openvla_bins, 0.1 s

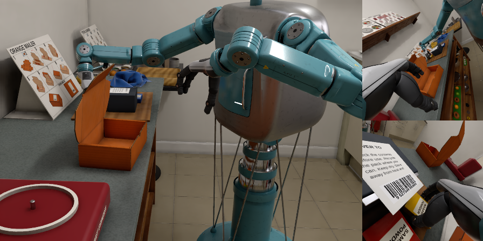R -365 -59 1587, -4 94 34, 21 34 -92, 49, tips 15 12 124, 21 76 125, 4 77 125. L 37 -56 1003, -23 81 54, 61 55 -57, 80, tips 15 0 124, 21 -95 125, 4 -94 125. Base. Camera 1317, 4 -94 -33

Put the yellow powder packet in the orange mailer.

128 121 125 128 128 128 92 128 128 128 128 128 128 128 128 128 128 128 128 128 128 128 211 128 128 128 128 128 128 128 128 128 128 128 128
